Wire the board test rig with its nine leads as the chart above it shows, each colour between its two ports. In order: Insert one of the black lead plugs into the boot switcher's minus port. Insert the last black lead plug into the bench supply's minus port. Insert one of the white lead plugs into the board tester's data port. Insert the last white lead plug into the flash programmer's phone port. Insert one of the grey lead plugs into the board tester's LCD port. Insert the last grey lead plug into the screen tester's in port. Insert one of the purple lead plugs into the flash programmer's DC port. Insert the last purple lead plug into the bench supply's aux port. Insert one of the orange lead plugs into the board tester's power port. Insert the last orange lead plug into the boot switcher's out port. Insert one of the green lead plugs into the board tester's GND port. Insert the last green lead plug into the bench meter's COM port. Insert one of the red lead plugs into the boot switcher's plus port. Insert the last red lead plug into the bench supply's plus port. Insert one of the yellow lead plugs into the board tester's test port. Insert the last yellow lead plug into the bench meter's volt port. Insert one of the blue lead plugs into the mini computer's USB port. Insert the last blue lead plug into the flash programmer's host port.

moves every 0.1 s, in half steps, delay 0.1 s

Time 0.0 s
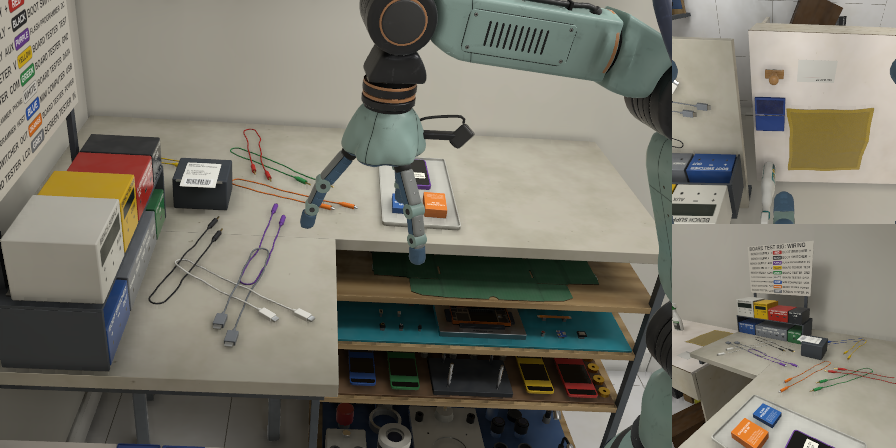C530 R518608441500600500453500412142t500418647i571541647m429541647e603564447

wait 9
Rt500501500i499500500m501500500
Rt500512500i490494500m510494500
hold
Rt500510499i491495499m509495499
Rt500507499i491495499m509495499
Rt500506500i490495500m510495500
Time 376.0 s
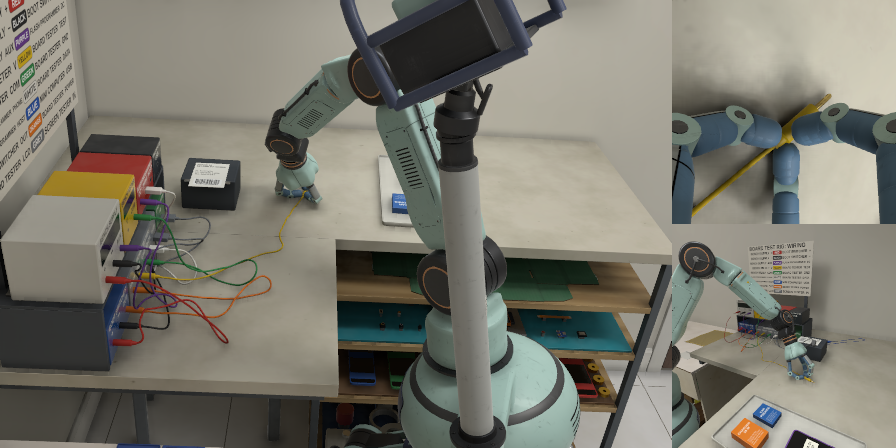C530 R496702632517584552595473513008t500491632i513507633m490507632e528596547

Rt500505500m498499500
Rt500501499i498499499m501497499
Rt500502498i495496497m504495497
hold
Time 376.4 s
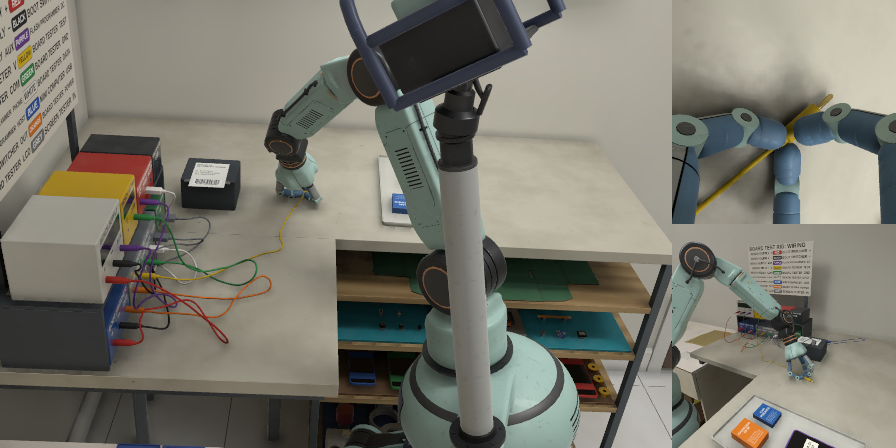C530 R496703632517584552595473513007t500492632i513508632m490508632e528596547

R502504504
R502498504i497499499
R502488504
R501478502t500504497m505496496
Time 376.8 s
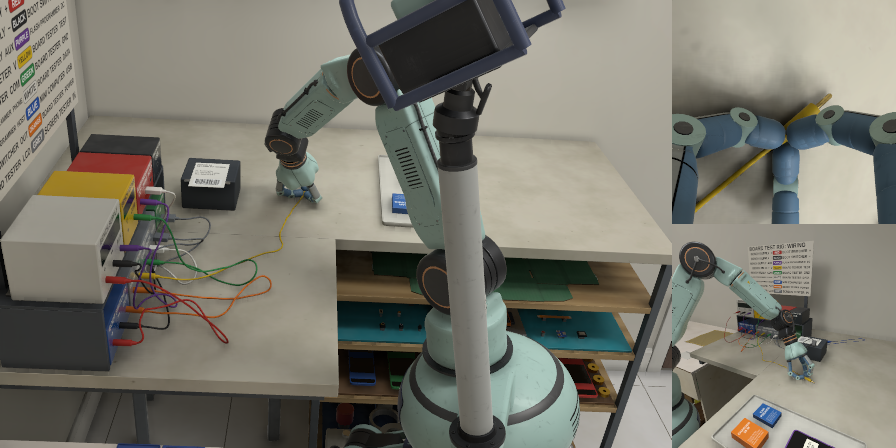C530 R496702633517584551595472513005t500492632i509506630m491507632e528595546

R500468500i499499500m505495496
R500464500t500505496i498499500m507495495
R500462500t500506496i498498500m507494495
R500466500i495497497
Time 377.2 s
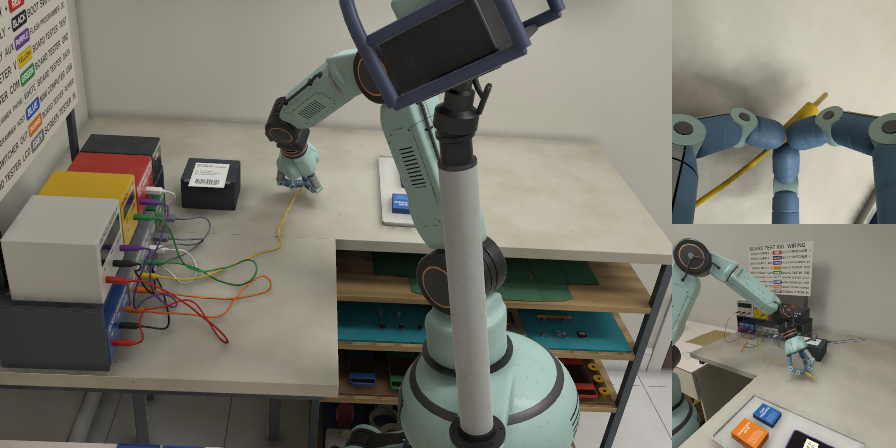C530 R496694633517584552595473513004t500492632i509505631m491507632e531593544

R500480500t500507496i494496496m508494494
hold
hold
Rm508493493
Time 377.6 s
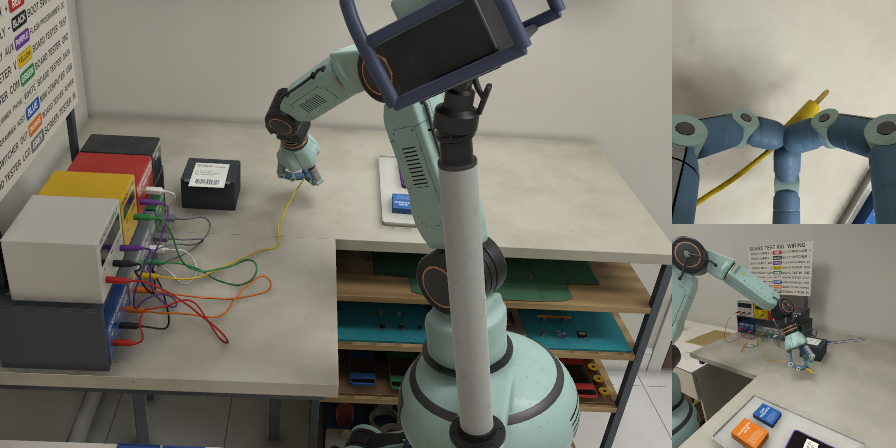C530 R496691633517584552595473513002t500493632i507504629m492507632e532593543

hold
R499486498
R498464496498496501500
R497450477496490500500
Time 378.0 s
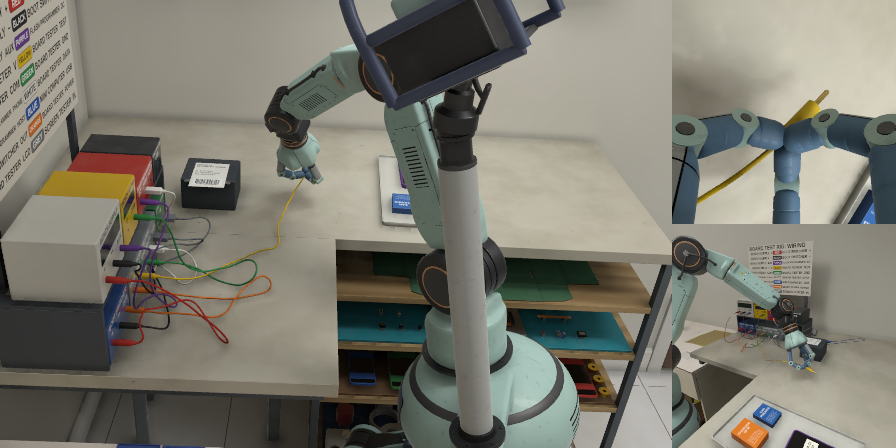C530 R496688632516584552595473514002t500493632i507504629m492507632e533592541

R496448448491482500500
R496450428488476499500
R494450420487472497500t500508494i495497496m510492492
R493452419487470497500t500509494i494496495m511491491
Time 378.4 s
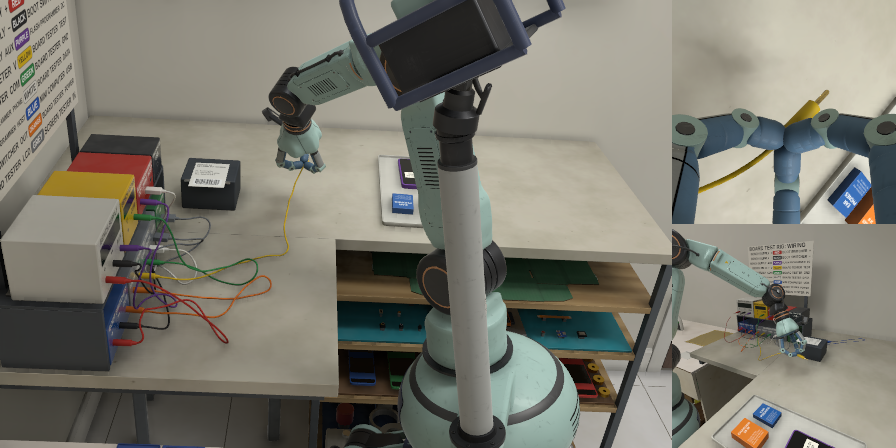C530 R494676618509588548591474532002t500493632i507504629m492507632e543586529

R492454421488468499500t500510493i493495494m512491490
R494454420487464502500
R493452419487462502500i492495494m512490490
R493452419489462501500
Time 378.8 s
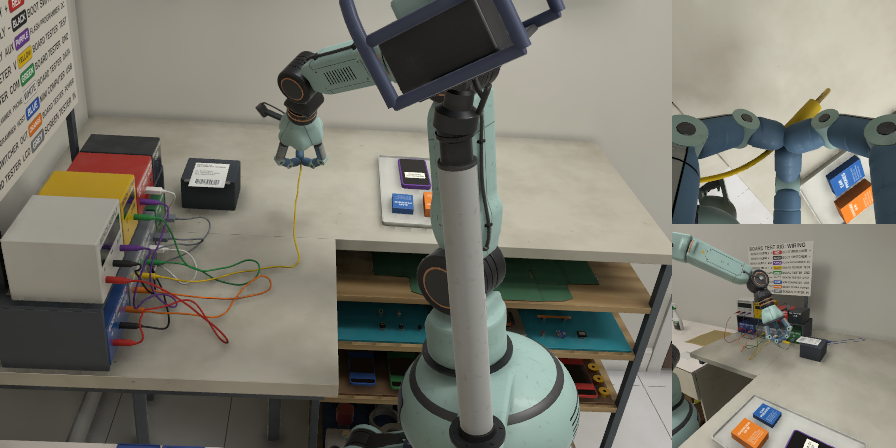C530 R492666600496591541579477557001t500493632i506504629m492508633e555583517

R491454420490460503500
R491456420490458503500
R488460419493458504500
R482466415494458505500
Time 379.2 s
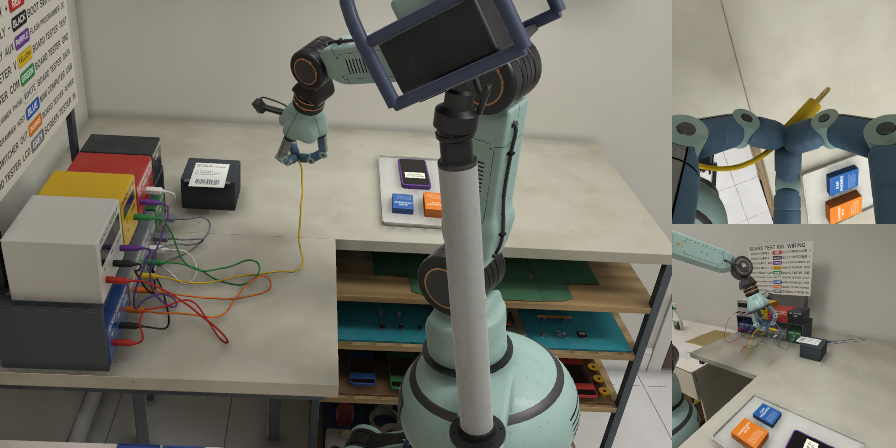C530 R490656582483593533558482580001t500493633i506504630m493507633e568583509

R477474413495456507500
R471484416496456506500
R467492416497456508500
R461500417500458509500
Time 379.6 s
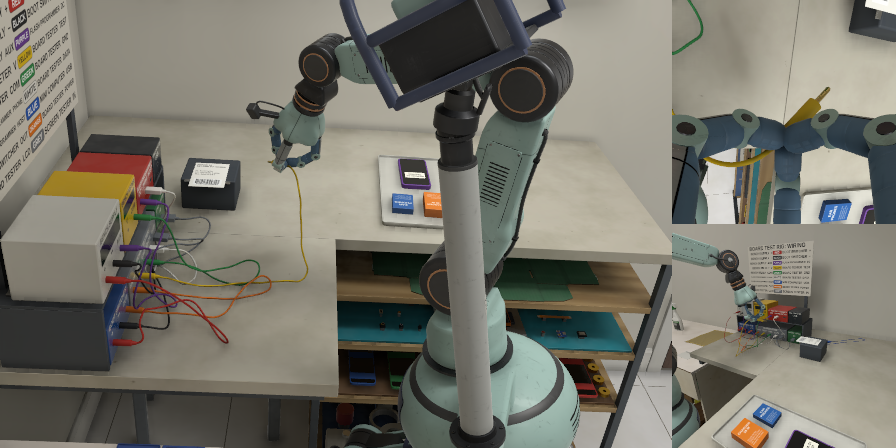C530 R483652563469592524529486595001t500493633i506504630m493507633e580583508

R457506419501458511500
R453514419502458513500
R451518420504460513500
R451518420506462513500
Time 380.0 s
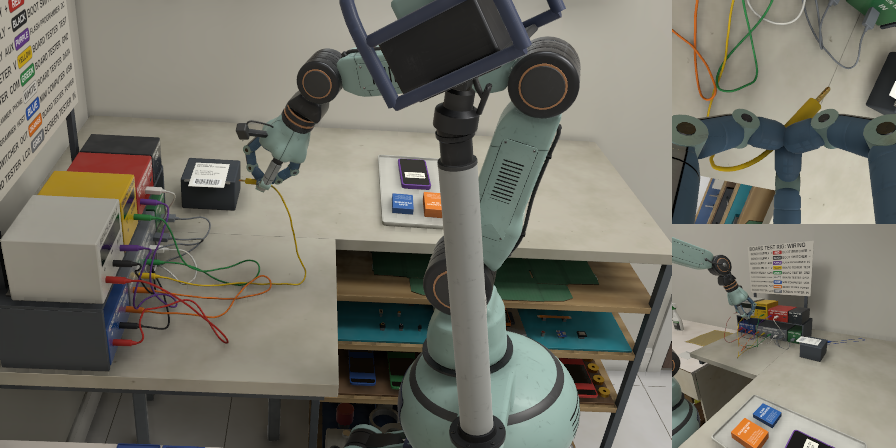C530 R473654545455588515501484599001t500493633i506504630m493507633e584584515

R452518421506464513500
R448520423506466513500
R443522426507468514500
R434524439507470514500
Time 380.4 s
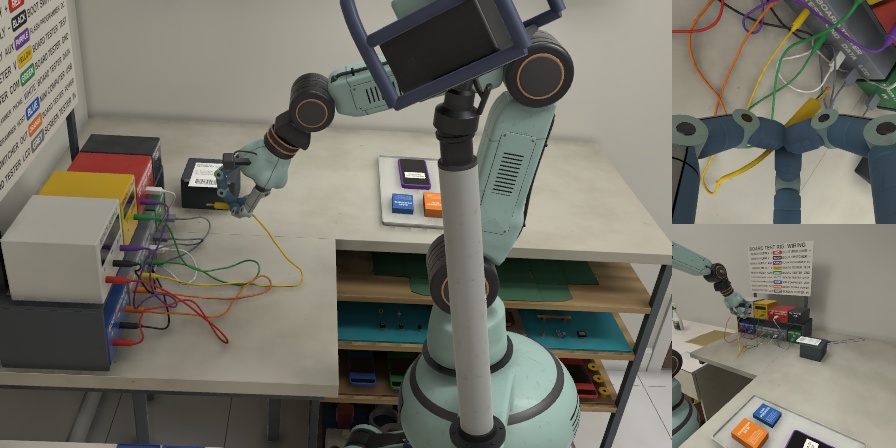C530 R461658528445583508478477595001t500493633i506504630m493507633e580583524

R424526455506472513500
R418524474505476511500
R420524488507484510500
R434520497504490507500
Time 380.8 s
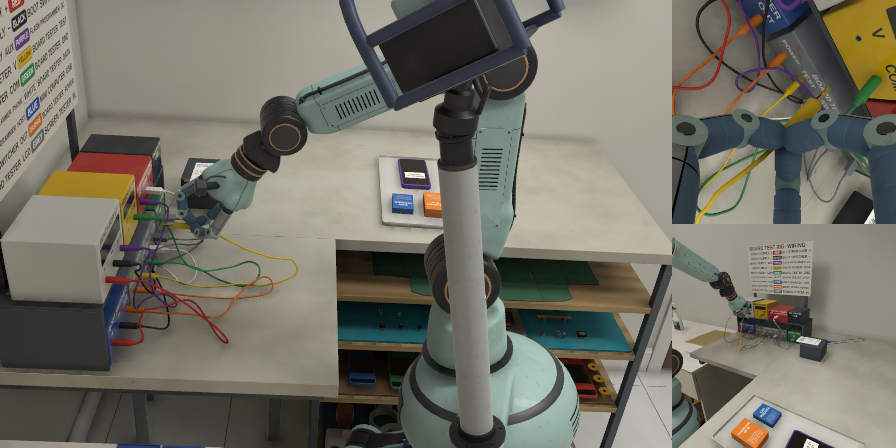C530 R444663522438579502464469588001t500493633i506504630m493507633e564582525

R450514498
R470508502
R488504499t500509494i494496496m510491491
Rt500507495i495497497m508492492
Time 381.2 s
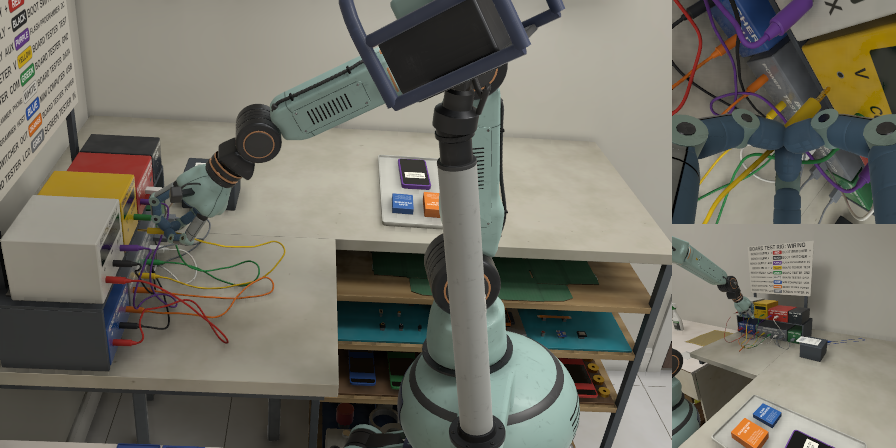C530 R437665521437578501463469587001t500493633i506504630m493507633e557583524

hold
Rt500508495
hold
R498500501i494496496m509491492
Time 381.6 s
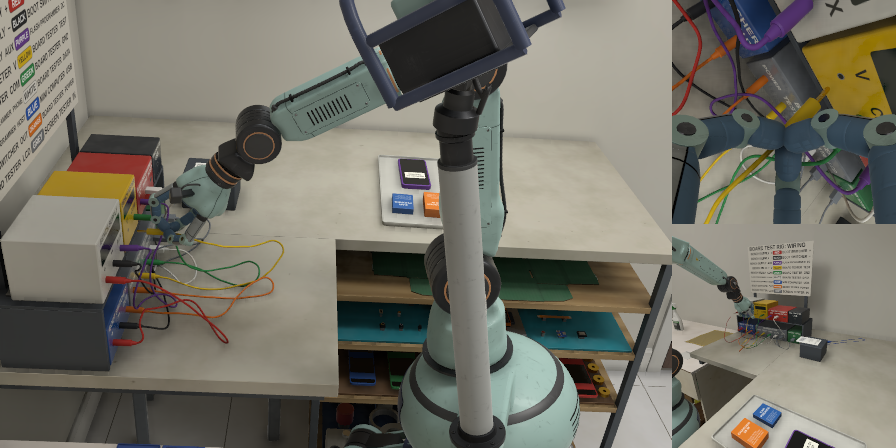C530 R437666521437578501463469587001t500493633i506505630m493508633e557583524

R491498500502502499500t500508494m510491491
R486496498501506497500t500509494
R483496497
R486500498499504498500
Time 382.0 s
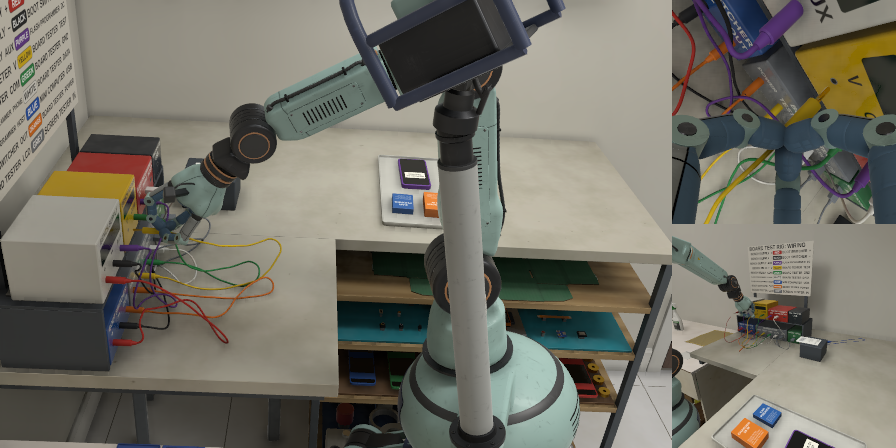C530 R435665521438578503465469588001t500493633i506505630m493508633e554583524

R489502501
R495502503
R497504504
R496504502
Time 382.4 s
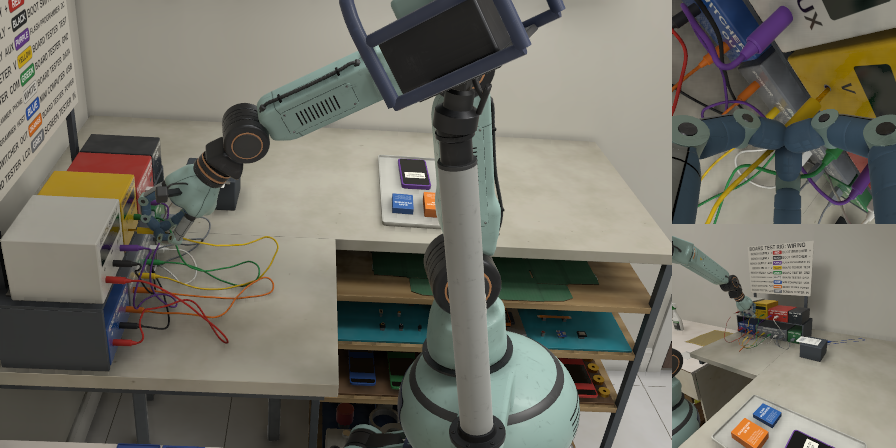C530 R433665521438579503466469589001t500493633i506505630m493508633e552583524

R494502501
R494500501
R494498501
R495498498t500510493i493495494m511490490
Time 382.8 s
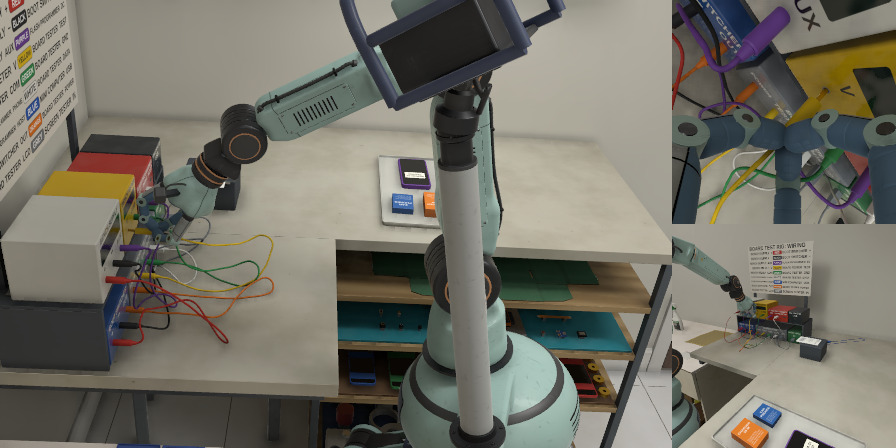C530 R432666522438579503465469589001t500493633i506505630m493508634e551584524

Rt500511492i491494493m512489488
Rt500512491i490493492m514489487
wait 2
R489500501t500514489i487492489m517487484
R482500500t500519483i481488481m523483474
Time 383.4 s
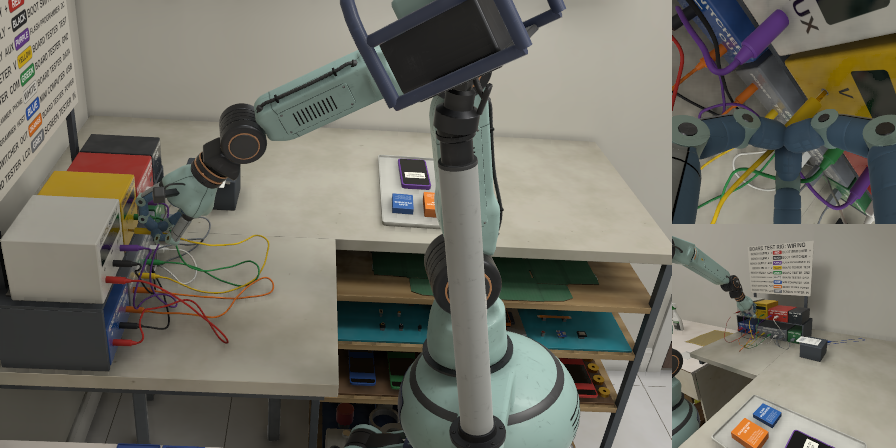C530 R432666521438579503465469589001t500493633i506505630m493508634e551584524

R480500501t500520482i480487479m524483472
R482498500500500500500
R476500501
R473500500
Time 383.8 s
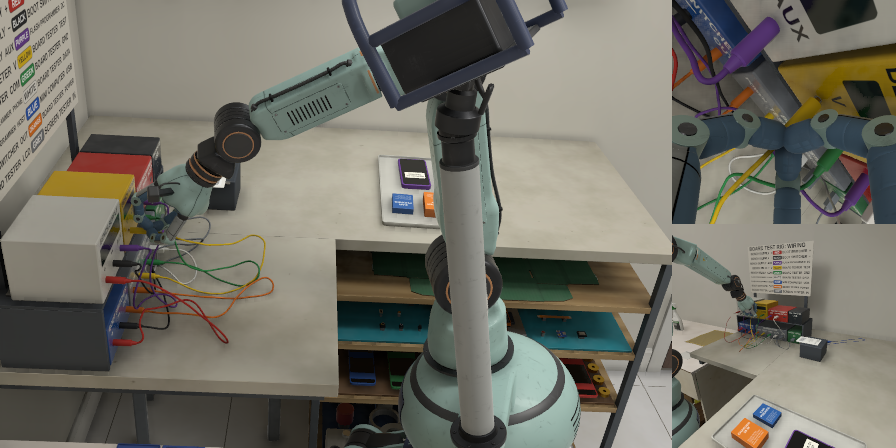C530 R429665521439579503465470589000t500493633i506505630m493508633e548584524

hold
hold
R491502500t500520483i481488480m524483473
R498502501t500512488i487492487m516487481
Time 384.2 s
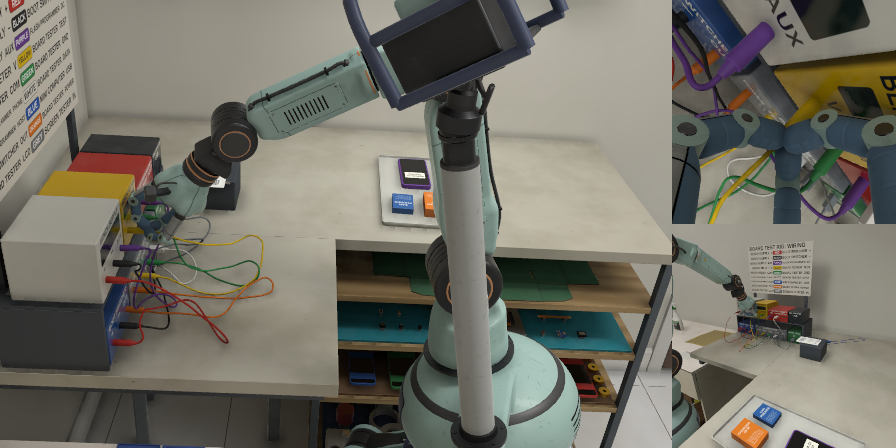C530 R429665521439579503465469589000t500493633i506505630m493508633e548584524

R500502500500500500500t500496497i502500498m500497494
Rt500484500i514507503m488504499
R504500500t500482501i515508504m485506500
R512498501i513508504m485506502
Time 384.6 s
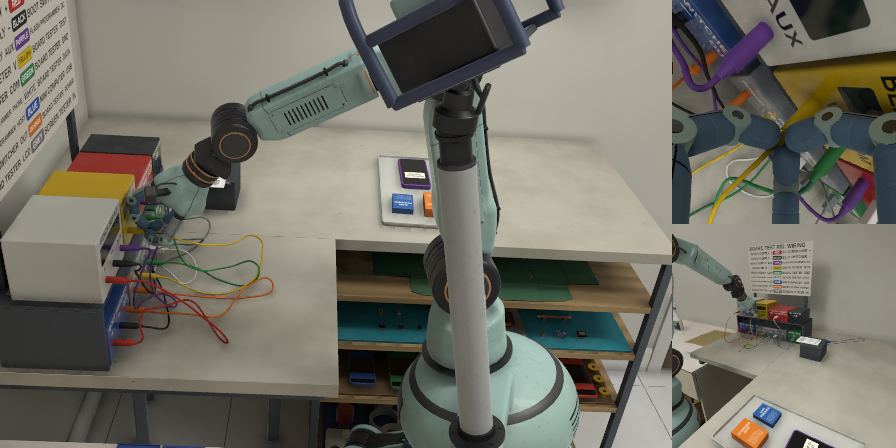C530 R429665521439579503465469589021t500480632i515509631m485509632e549584524

R525488501t500495500m493503501
R540474504i502501500m499501500
R557460521499504498500t500501500m501500500
R564454544497508495500
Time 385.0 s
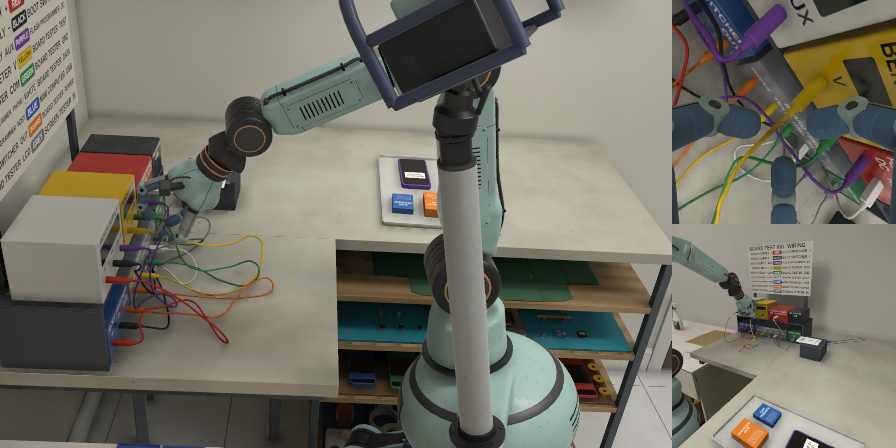C530 R438660523439579504466470589033t500475632i521512632m479512632e559583524

R555460573497510495500
R542468597497510495500
R533472606498512492500
R530474608498514492500
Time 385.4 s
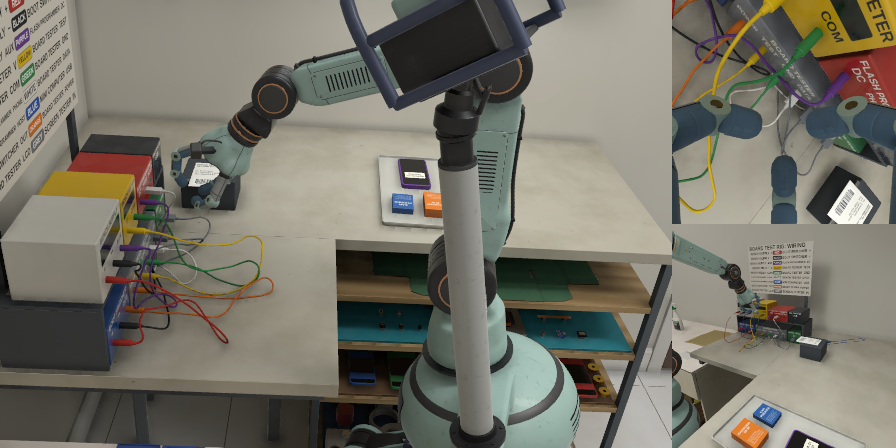C530 R448652543443582506472473592033t500476633i521512632m479512632e567582520

R522476612498514492500
R514480614498514492500
R503486617498516492500
R489492617499516494500
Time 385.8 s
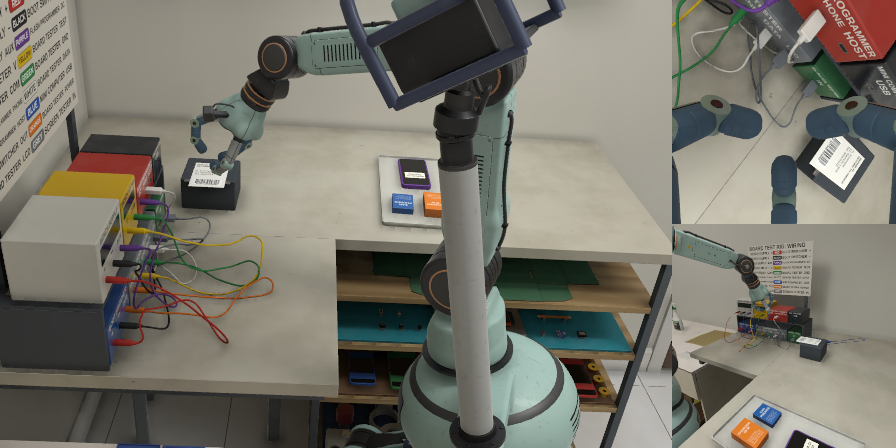C530 R452648567448585510481477595033t500476633i521512632m479512632e559582518

R476498617499516494500
R465504614499518494500
R457508611499518494500
R453510606501516493500
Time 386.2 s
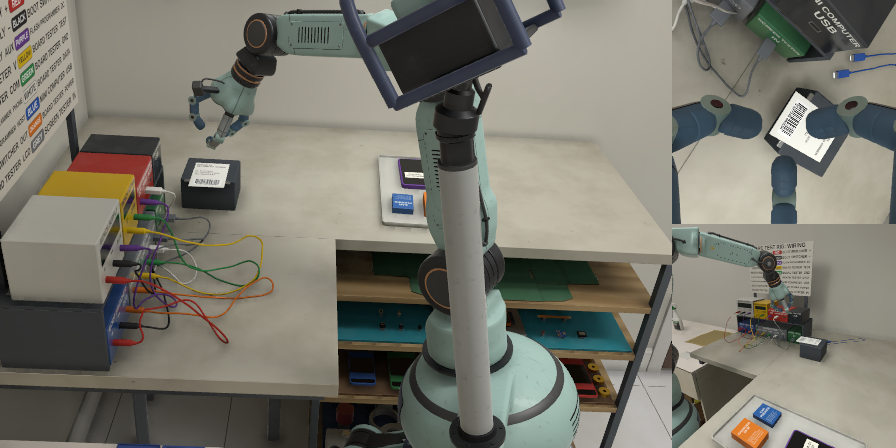C530 R445648592454588514491480598033t500476633i521512632m479512632e542586529

R450510606502516495500
R448514606500518496500
R444526598500518496500
R437540585501516497500
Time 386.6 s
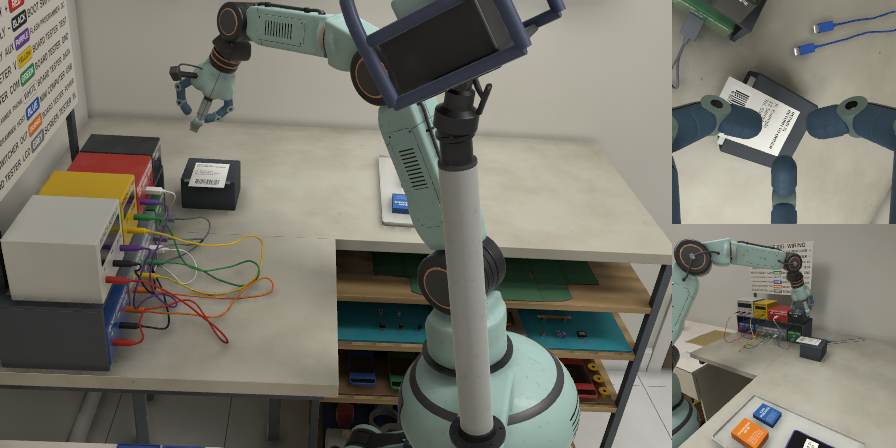C530 R434652615461590518503481598033t500476633i521512632m479512632e525597546

R432560565503514496500
R428578545503514496500
R425588524502514499500
R428590509502512499500
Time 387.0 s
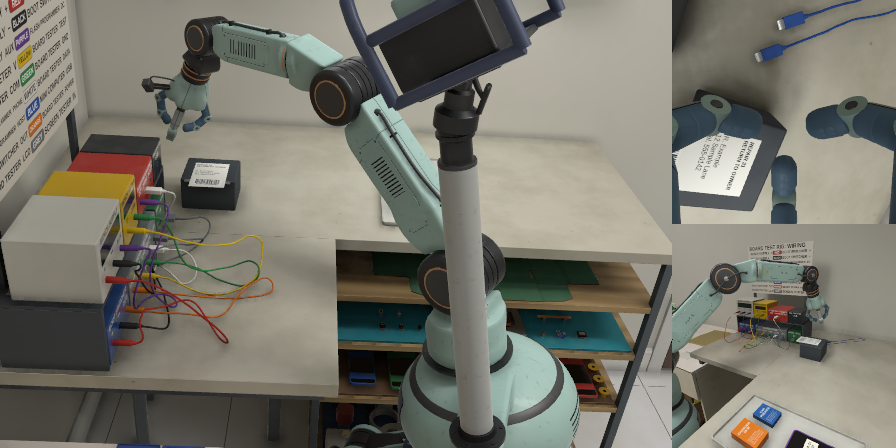C530 R419668626466591523512481597033t500476633i521512632m479512632e509613557

R439586504502510499500
R454578503502508499500
R474562502
R491542500501502502500
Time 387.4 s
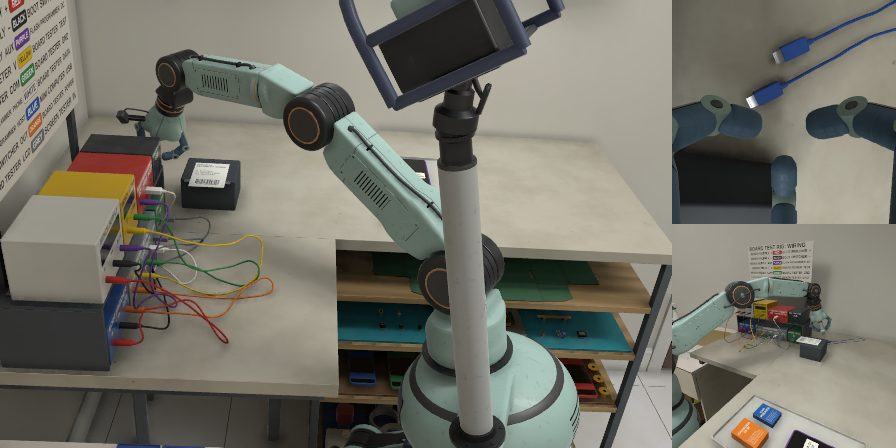C530 R410685627468592525518480596033t500476633i521512632m479512632e501625561

R499522498
hold
hold
hold
R494520505500502500500
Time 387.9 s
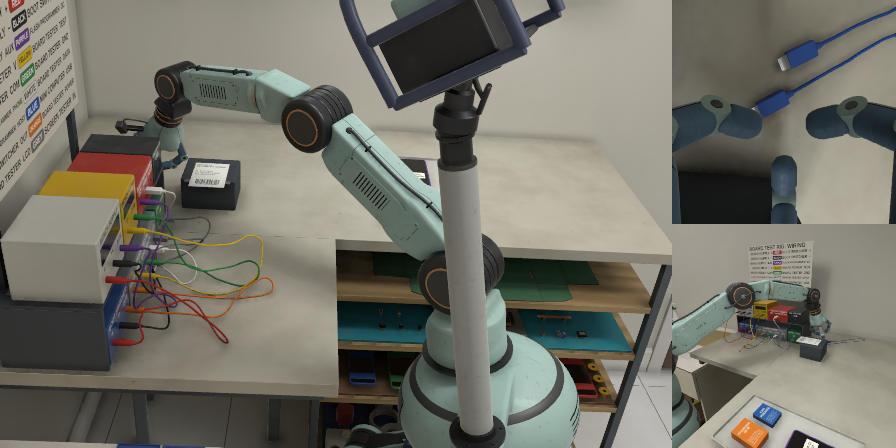C530 R409687626468591525518480596033t500476633i521512632m479512632e501625560

R489540510
R487550513500502500500
R487546511
R492540506
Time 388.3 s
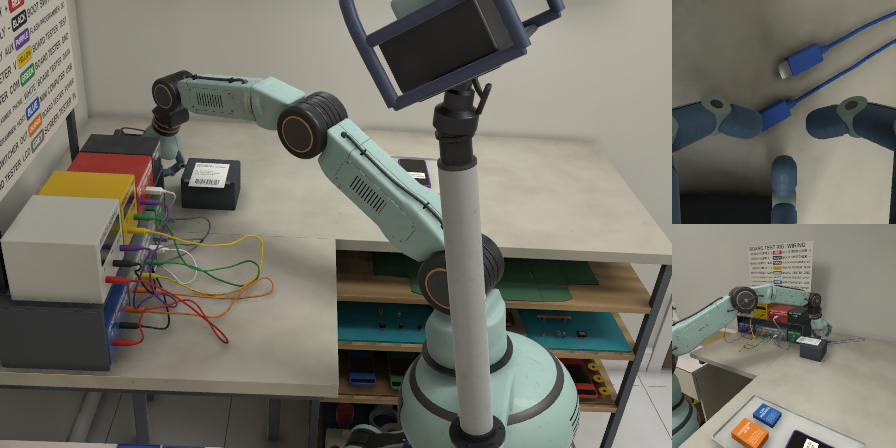C530 R407696629469591526520480596033t500476633i521512632m479512632e497631563

R496530504
R497524504
R497520504
R499512503
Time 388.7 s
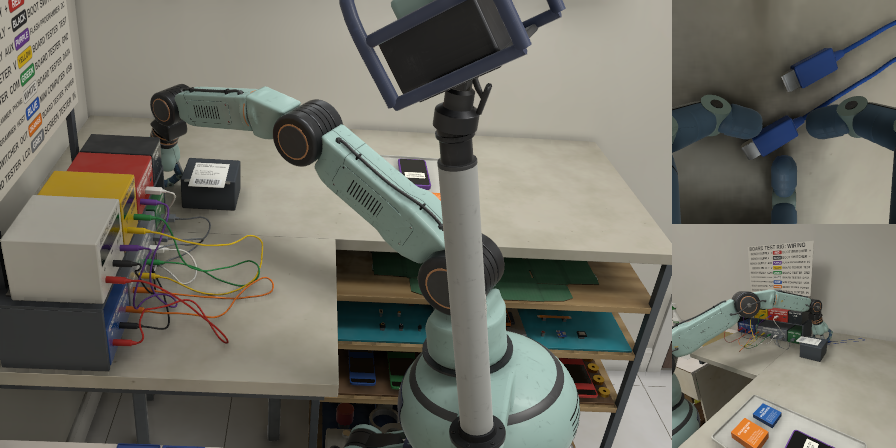C530 R406702630468591526520480596033t500476633i521512632m479512632e496634564

R500506500
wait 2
Rt500504501i496498501m503498501
R500508500
Ri496498500m503497501
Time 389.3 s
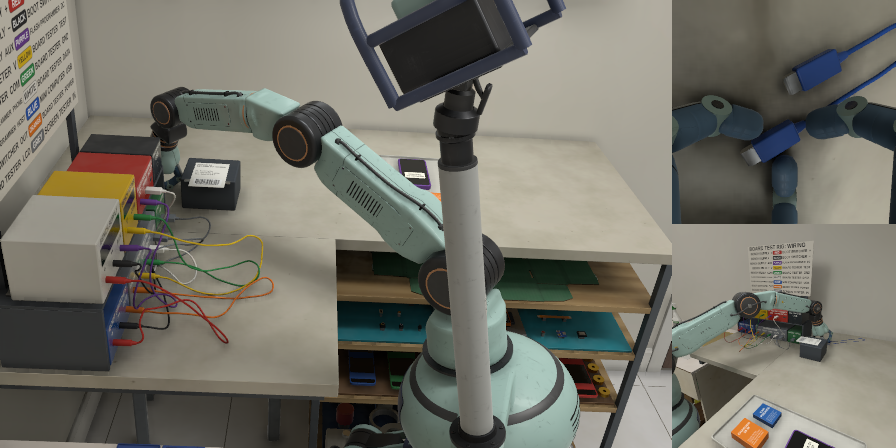C530 R406703630468591526520480596028t500479632i519511633m481512632e496634564

Rt500503501i495497500m503497501
Ri495497500m503497501
Rt500503500m503497500
Rt500503500i495497499m504497500
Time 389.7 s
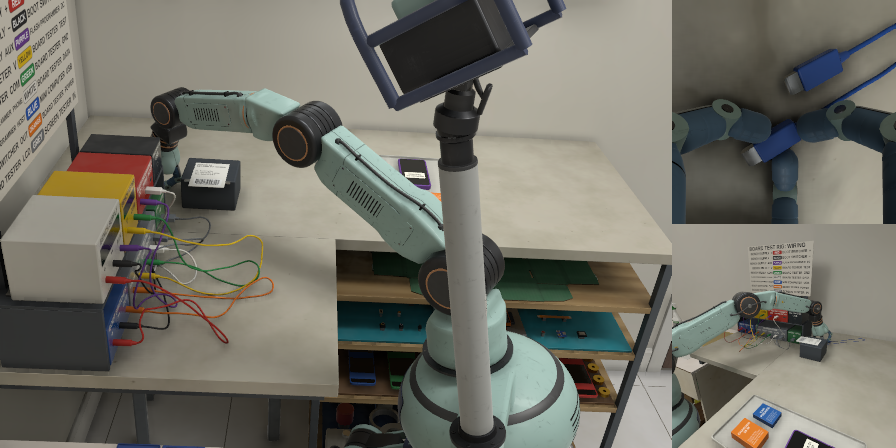C530 R406703630468591526520480596018t500483632i514508633m485509632e496634564

Rt500498500i495497499m499500500
Rt500501499i497498497m502498498
Rt500503497i494497495m505496496
Rt500506496i491496493m509494494
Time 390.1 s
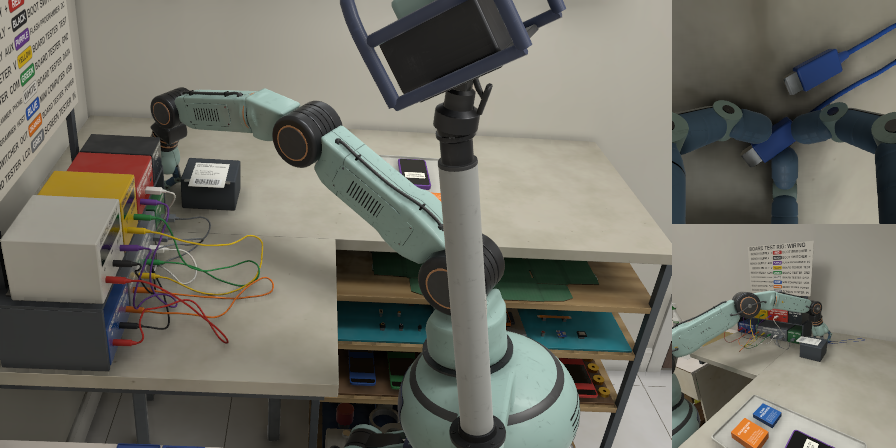C530 R406703630468591526520480596016t500483632i512507633m486509632e496634564

R500504500t500506497
R500498500
R500492500i492496495
R505482497
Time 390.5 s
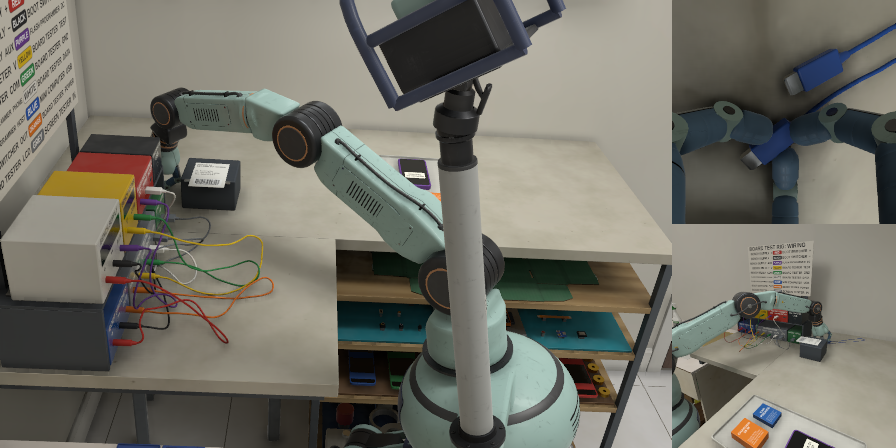C530 R406703630468591526520480596015t500483632i511506632m486509632e496634564

R512476492
R515468490i495498497m508493495
R515464490
R515462490i497499498m507492494
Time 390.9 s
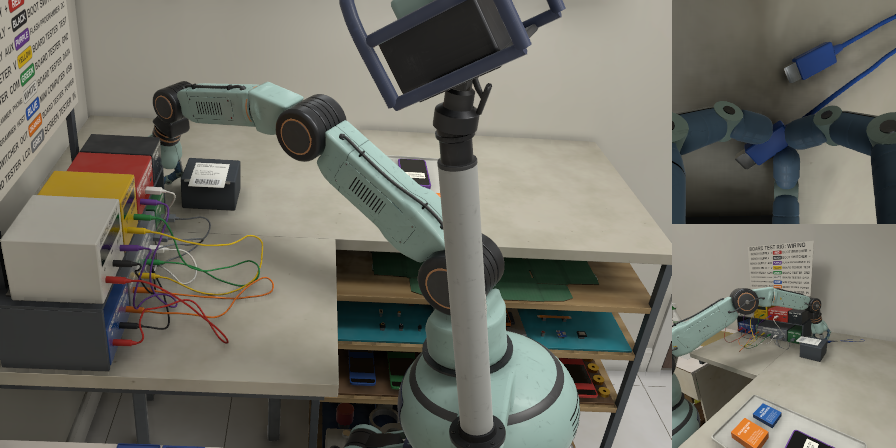C530 R409697628468591526520480596013t500483632i509505631m487509632e499628561

R513466491i498500499m505492495
R508480494t500505497i500501500m503493496
Ri499500500m502492496
Rt500506496i498500499m503491495
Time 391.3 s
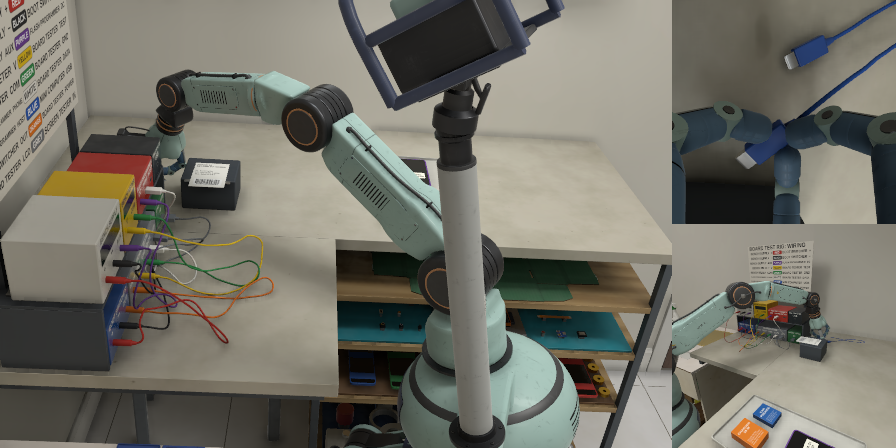C530 R410692627468591526519480596013t500483632i509505631m489509632e501624560

Rt500507495i497499498m504491494
R503494501m504490494
R504474500
R504452500499504498500i498499499
